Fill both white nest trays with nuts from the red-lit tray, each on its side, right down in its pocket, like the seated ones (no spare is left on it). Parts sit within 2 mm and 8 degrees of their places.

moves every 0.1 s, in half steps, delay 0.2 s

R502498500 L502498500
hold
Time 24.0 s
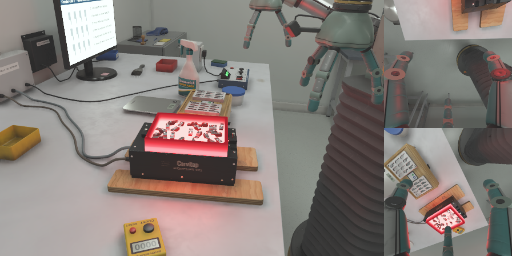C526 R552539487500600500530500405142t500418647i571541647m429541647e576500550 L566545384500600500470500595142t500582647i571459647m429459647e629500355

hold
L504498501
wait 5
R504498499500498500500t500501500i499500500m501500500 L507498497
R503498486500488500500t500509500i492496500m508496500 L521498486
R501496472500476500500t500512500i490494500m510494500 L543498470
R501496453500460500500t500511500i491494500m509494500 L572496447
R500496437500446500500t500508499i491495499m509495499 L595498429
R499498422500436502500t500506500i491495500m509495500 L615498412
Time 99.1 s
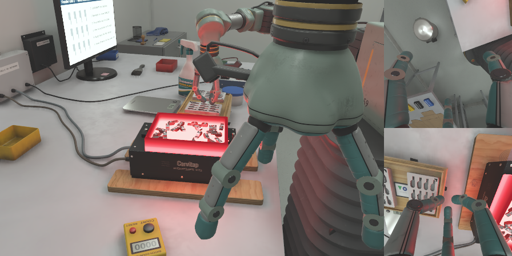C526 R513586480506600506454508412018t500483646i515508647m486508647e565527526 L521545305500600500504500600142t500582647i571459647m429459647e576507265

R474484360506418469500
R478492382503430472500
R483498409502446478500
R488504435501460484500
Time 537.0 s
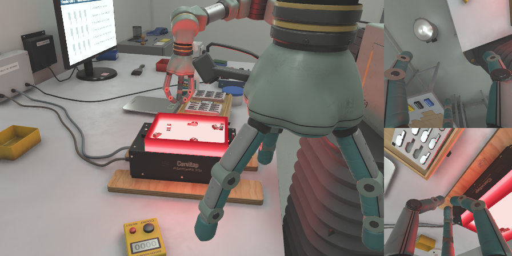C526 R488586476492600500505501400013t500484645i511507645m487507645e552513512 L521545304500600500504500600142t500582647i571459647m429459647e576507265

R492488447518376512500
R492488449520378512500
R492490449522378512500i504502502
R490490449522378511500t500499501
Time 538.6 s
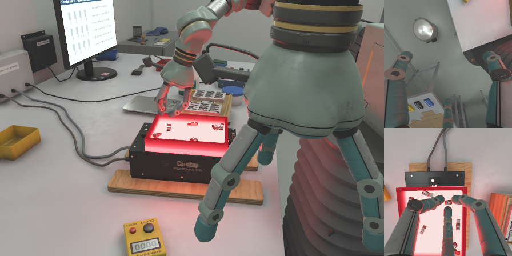C526 R481583445468595501554517582018t500483647i515508647m485508646e544503495 L521545304500600500504500600142t500582647i571459647m429459647e576507265

R504500501500498500500
hold
R504498503
hold
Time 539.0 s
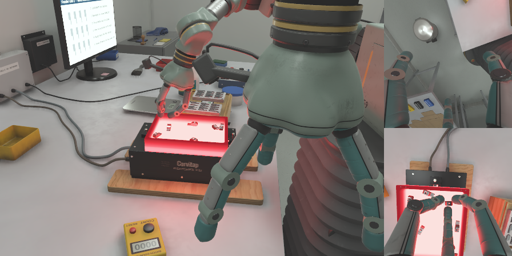C526 R480583445467594501550516585018t500483647i515508647m485508646e544503494 L521545304500600500505500600142t500582647i571459647m429459647e576507265

hold
R502518502
R502538502
R502546502
R502536502500498500500
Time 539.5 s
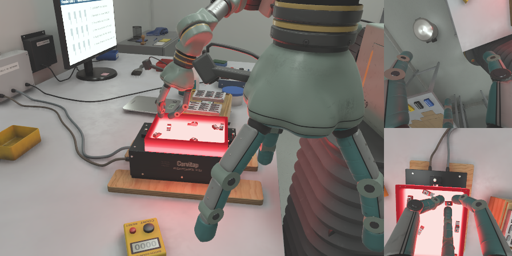C526 R480585445467595501550516585018t500483647i515508647m485508646e544504494 L521545304500600500504500600142t500582647i571459647m429459647e576507265

R506520501
R510508500
R514504503
R516502503m496502503
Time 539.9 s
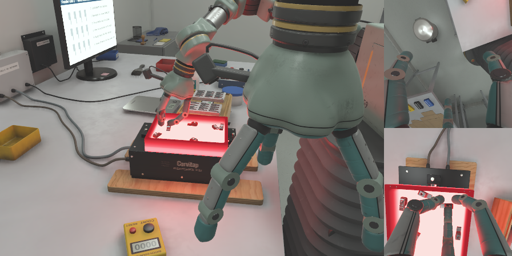C526 R481590445468595501549516585016t500483647i515508647m488507645e542507494 L521545304500600500504500600142t500582647i571459647m429459647e576507265

R516500503m494503504
R516500503m493504504
R516500503m492505504
R516500503m491505504
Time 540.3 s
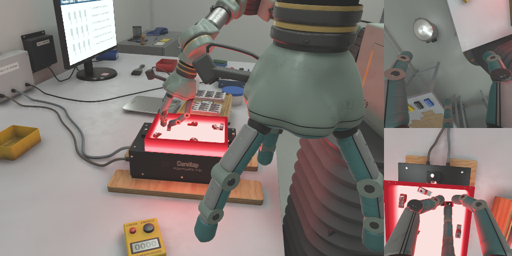C526 R482591445467595501549516585014t500483647i515508647m490506644e543507495 L521545304500600500504500600142t500582647i571459647m429459647e576507265

R516498503m490506505
R516494501m490506505
R514482503
R510466502500498500500m502499499
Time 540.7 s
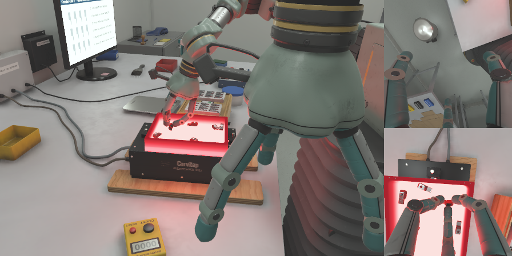C526 R485590445468595501549516585019t500483647i515508647m484509648e543507496 L521545304500600500504500600142t500582647i571459647m429459647e576507265

R508454502505486497500m505497498
R506450501509470494500
R502456500517444487500m503498498
R498464502522422482500
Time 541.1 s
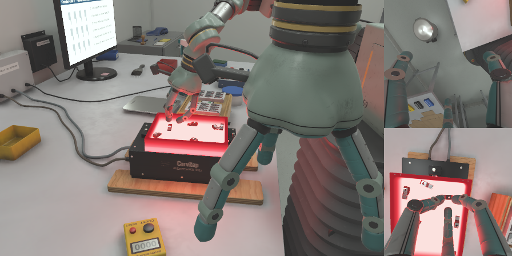C526 R486586445468595501546515587020t500483647i515508647m483510648e545504497 L521545304500600500505500600142t500582647i571459647m429459647e576507265

R498476502525402478500
R498484502523388476500
R498494502521380474500
R498502502517378475500
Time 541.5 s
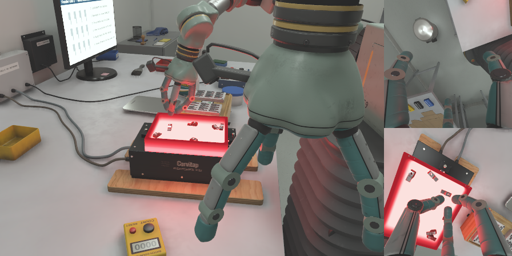C526 R486581445478598501506501600018t500483647i515508647m486508646e545501494 L521545304500600500504500600142t500582647i571459647m429459647e576507265

R497508504513386476500
R500514502508400479500
R500516502503420482500
R500520502502438488500
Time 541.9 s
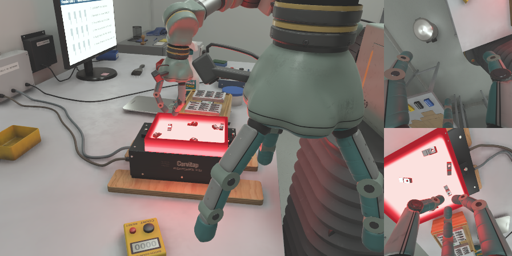C526 R485581445492600500443496582018t500483647i515508647m486508646e542502490 L521545304500600500505500600142t500582647i571459647m429459647e576507265

R502518502502460492500
R502514502501478496500
R504508503500490498500
hold
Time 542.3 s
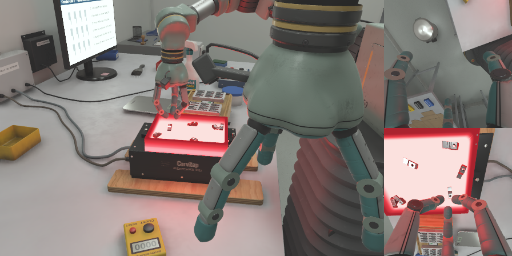C526 R485585445499600500419499559018t500483647i515508647m486508646e540505487 L521545304500600500504500600142t500582647i571459647m429459647e576507265

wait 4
R502498502
hold
hold
R507494497498518502500
R510490492495538503500
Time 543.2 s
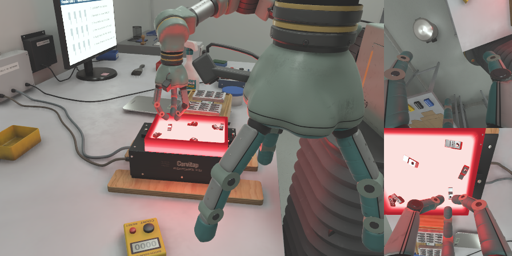C526 R485585445500600500418500557018t500483647i515508647m486508646e539506487 L521545304500600500504500600142t500582647i571459647m429459647e576507265

R515486485491564502500e507492507
R521486478489586504500e508490510
R526488472485604503500e510490512
R529488469484614501500
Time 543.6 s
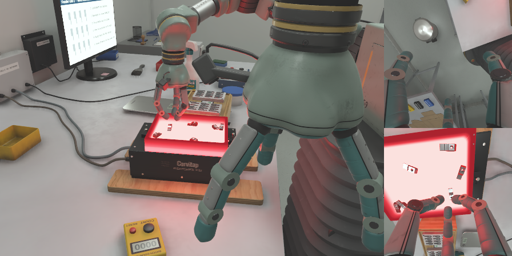C526 R486585444499600498428500570018t500483647i515508647m486508646e540505488 L521545304500600500504500600142t500582647i571459647m429459647e576507265

R529490467480620498500
R529490467478624496500
R529492467477624493500
R529492467477624493500
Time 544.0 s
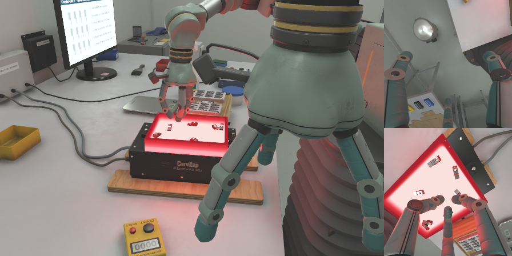C526 R490583438494600492481507598018t500483647i515508647m486508646e542503490 L521545304500600500505500600142t500582647i571459647m429459647e576507265

R529494467475624491500
R529496467474624489500
R529496465471624484500
R529498467469622482500e504500509
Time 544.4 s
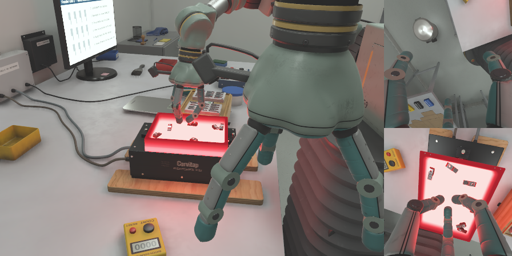C526 R494582432489598485548519586018t500483647i515508647m486508646e544503493 L521545304500600500504500600142t500582647i571459647m429459647e576507265

R526500470471610482500e503502507
R523502474474596485500
R520504480478576486500
R515504485482558488500
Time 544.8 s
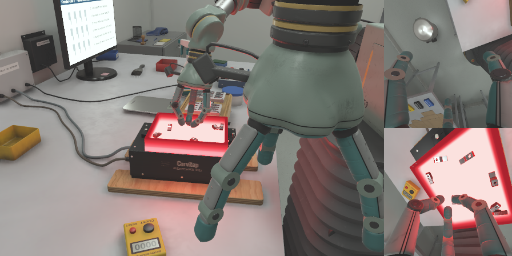C526 R498582426485596478592522534018t500483647i515508647m486508646e545503495 L521545304500600500504500600142t500582647i571459647m429459647e576507265

R510504490487540491500
R507504495493524496500
R504504499496512497500
R504502501
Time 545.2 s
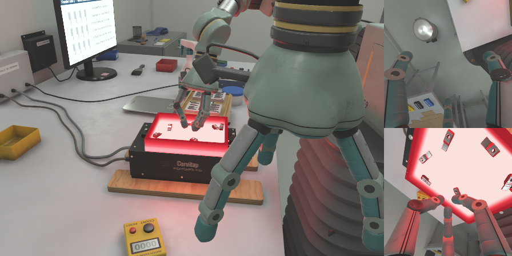C526 R500583423482595474598517496018t500483647i515508647m486508646e545504496 L521545304500600500504500600142t500582647i571459647m429459647e576507265

hold
hold
hold
Re495514503
Re491536513
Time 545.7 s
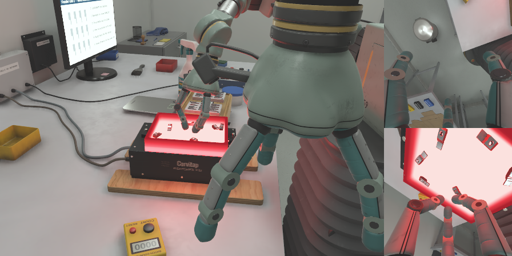C526 R500584423482595473598516490018t500483647i515508647m486508646e545504496 L521545304500600500504500600142t500582647i571459647m429459647e576507265

Re488560520
Re487574524
R502498502e488580522
Re488582518
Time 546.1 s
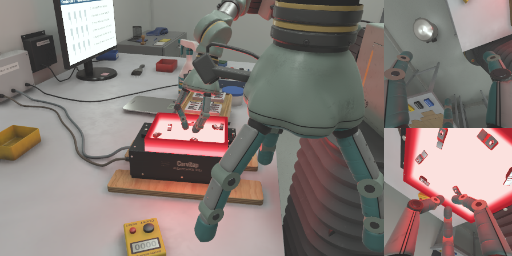C526 R501584423482595473598516490018t500483647i515508647m486508646e544508498 L521545304500600500504500600142t500582647i571459647m429459647e576507265

Re488580510
Re489580506
Re489580502
Re490578498
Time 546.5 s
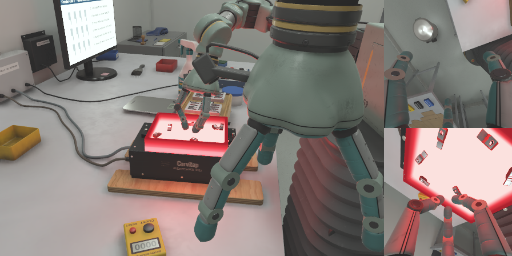C526 R500584423482595473598516490018t500483647i515508647m486508646e542521501 L521545304500600500505500600142t500582647i571459647m429459647e576507265

R502504502500496502500
R502510500500494502500
R502520500500494500500
R502530500
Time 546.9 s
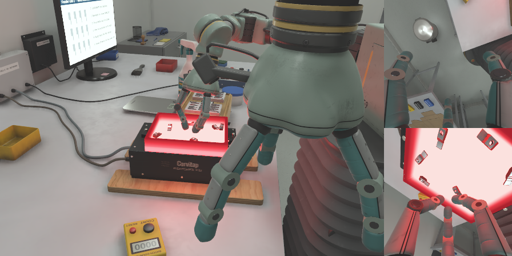C526 R500584423482595473598516491018t500483647i515508647m486508646e541533502 L521545304500600500505500600142t500582647i571459647m429459647e576508265

R502534500500498500500
R504530501
R505518505
R507508507
